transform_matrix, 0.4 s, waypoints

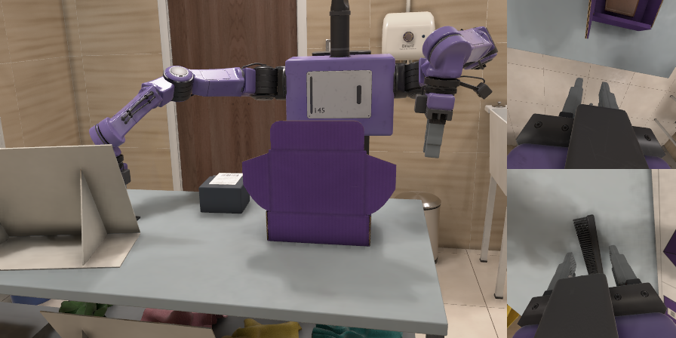R 536 -582 26, 0 0 -100, 100 -4 0, 60. L 635 215 224, 0 -9 -100, -100 4 0, 30. Base. Camera 1769 61 493, -94 -20 -26, -19 98 -4
right matrix: 0.045 0.999 -0.002 0.536 0.999 -0.045 0.000 -0.582 0.000 -0.002 -1.000 0.026; gripper: 0.060
left matrix: -0.035 -0.999 -0.003 0.635 -0.995 0.035 -0.092 0.215 0.092 -0.001 -0.996 0.224; gripper: 0.030
base: 0.000 0.000 0.000

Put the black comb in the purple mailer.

right matrix: 0.050 0.999 -0.002 0.535 0.999 -0.050 0.002 -0.583 0.001 -0.002 -1.000 0.012
left matrix: -0.035 -0.999 -0.003 0.636 -0.995 0.035 -0.092 0.215 0.092 0.000 -0.996 0.224
